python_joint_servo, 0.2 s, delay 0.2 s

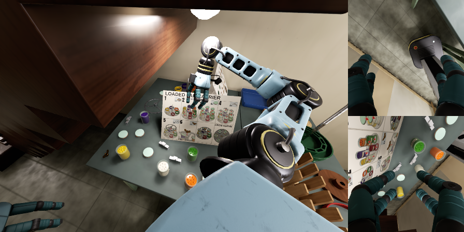R joints 113 104 -96 110 -68 105 47, 324 -426 300, -3 34 -94, -83 52 22, 36, tips 19 -26 131, 19 26 131, -19 26 131, -19 -26 131. L joints 90 58 -79 129 -83 98 -39, 363 179 267, 0 0 -100, -34 -94 0, 112, tips 19 66 131, 19 -66 131, -19 -66 131, -19 66 131. Torso joints 729. Base. Head -47 46. Camera 107 -60 650, 47 -51 -72, -73 -68 0
right.servo_j([1.973, 1.809, -1.682, 1.926, -1.195, 1.834, 0.814])
right.gripper.move(0.036)
right.move_thumb(0.019, -0.026, 0.131)
right.move_index(0.019, 0.026, 0.131)
right.move_middle(-0.019, 0.026, 0.131)
right.move_ring(-0.019, -0.026, 0.131)
left.servo_j([1.566, 1.018, -1.383, 2.250, -1.454, 1.714, -0.678])
left.gripper.move(0.112)
left.move_thumb(0.019, 0.066, 0.131)
left.move_index(0.019, -0.066, 0.131)
left.move_middle(-0.019, -0.066, 0.131)
left.move_ring(-0.019, 0.066, 0.131)
torso.move(0.729)
base.move(0.000, 0.000, 0.000)
head.move(-0.820, 0.804)

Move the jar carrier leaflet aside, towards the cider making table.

right.servo_j([1.886, 1.666, -1.631, 1.505, -1.320, 2.007, 0.777])
left.servo_j([1.565, 1.015, -1.385, 2.245, -1.456, 1.714, -0.681])
head.move(-0.818, 0.803)
